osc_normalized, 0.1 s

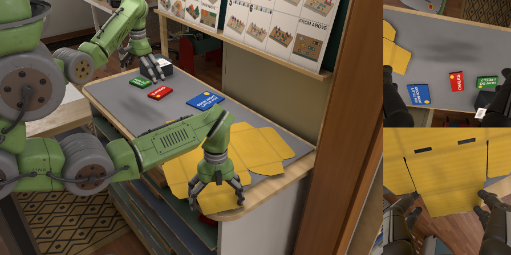R 448 -160 22, 1 0 -100, 96 -29 1, 115, tips 18 -63 147, 18 68 145, -18 64 146, -18 -63 147. L 429 412 155, 0 0 -100, -34 94 0, 126, tips 18 101 127, 18 -102 129, -18 -102 129, -18 102 129. Base. Camera 131 -751 718, 32 76 -56, 91 -41 -2

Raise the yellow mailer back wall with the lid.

[-0.051, 0.050, -0.001, 0.000, 0.001, -0.102, -0.57, 0.000, -0.006, -0.003, 0.000, 0.000, 0.000, 0.000, 0.000, 0.000, 0.000, 0.000, 0.000, 0.000, 0.000, 0.000, 0.000, 0.000, 0.000, -1.00, 0.000, 0.000, 0.000, 0.000, 0.000, 0.000, 0.000, 0.000, 0.000, 0.000, 0.000, 0.000, 0.000, 0.000, 0.000]
